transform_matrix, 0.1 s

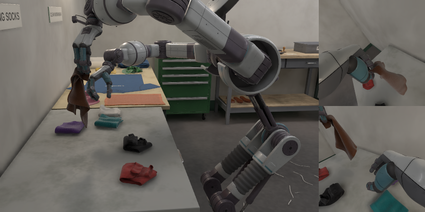R 688 -138 991, -21 54 -82, 94 35 -1, 39, tips 21 28 153, 30 88 155, 6 88 155. L 731 151 1178, 0 0 -100, -26 -97 0, 4, tips 16 -46 152, 29 -69 154, 6 -72 153. Base. Camera 586 1332 1394, -12 -95 -30, -99 12 1
right matrix: -0.282 0.937 -0.205 0.688 0.767 0.349 0.539 -0.138 0.576 -0.005 -0.817 0.991; gripper: 0.039; thumb: 0.021 0.028 0.153; index: 0.030 0.088 0.155; middle: 0.006 0.088 0.155
left matrix: 0.965 -0.261 0.001 0.731 -0.261 -0.965 0.005 0.151 -0.001 -0.005 -1.000 1.178; gripper: 0.004; thumb: 0.016 -0.046 0.152; index: 0.029 -0.069 0.154; middle: 0.006 -0.072 0.153
base: 0.000 0.000 0.000

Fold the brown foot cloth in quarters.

right gripper: 0.040; thumb: 0.021 0.029 0.153; middle: 0.006 0.088 0.154
left matrix: 0.966 -0.257 -0.002 0.729 -0.257 -0.966 0.002 0.145 -0.003 -0.002 -1.000 1.178; gripper: 0.000; thumb: 0.024 -0.067 0.144; index: 0.030 -0.056 0.148; middle: 0.006 -0.066 0.151
